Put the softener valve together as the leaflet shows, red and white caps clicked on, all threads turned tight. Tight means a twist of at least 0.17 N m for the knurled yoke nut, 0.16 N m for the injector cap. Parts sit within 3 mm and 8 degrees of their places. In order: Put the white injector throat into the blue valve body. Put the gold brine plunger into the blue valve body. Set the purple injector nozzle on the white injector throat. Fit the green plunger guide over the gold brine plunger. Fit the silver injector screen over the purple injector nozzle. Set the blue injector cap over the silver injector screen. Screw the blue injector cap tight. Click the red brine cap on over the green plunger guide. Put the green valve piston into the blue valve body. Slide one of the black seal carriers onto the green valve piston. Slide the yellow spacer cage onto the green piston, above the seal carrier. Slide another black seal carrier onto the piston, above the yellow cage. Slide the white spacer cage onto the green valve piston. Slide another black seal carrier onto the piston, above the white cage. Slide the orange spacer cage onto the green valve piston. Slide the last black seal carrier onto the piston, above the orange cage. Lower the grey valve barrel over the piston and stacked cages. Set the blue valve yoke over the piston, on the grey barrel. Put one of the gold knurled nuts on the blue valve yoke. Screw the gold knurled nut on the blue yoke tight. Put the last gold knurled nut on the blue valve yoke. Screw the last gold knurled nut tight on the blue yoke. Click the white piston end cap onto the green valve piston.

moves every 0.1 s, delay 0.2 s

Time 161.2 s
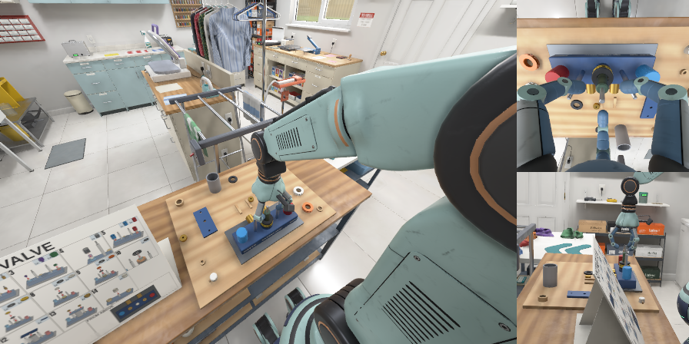C544 R508618330499600501400499497055t500465637i531518637m469518637e541511262

R528506534t500503499i495497498m504497498
R530520536t500507498i491495496m509495496
R530526536t500499500i501501500m499501500
R529526536
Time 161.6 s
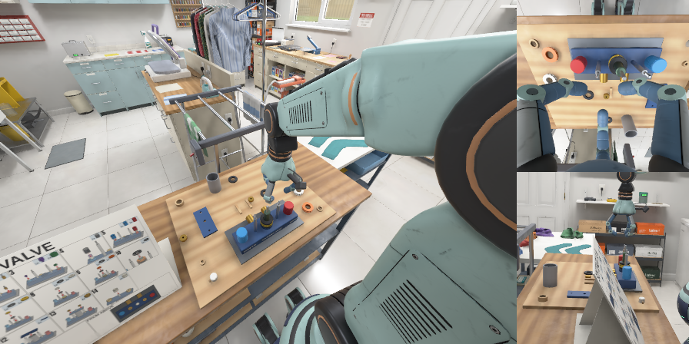C544 R515610338499600500400499497049t500467634i528516635m472516635e539511264

R530527536
R529527536
R530527536
R529527535
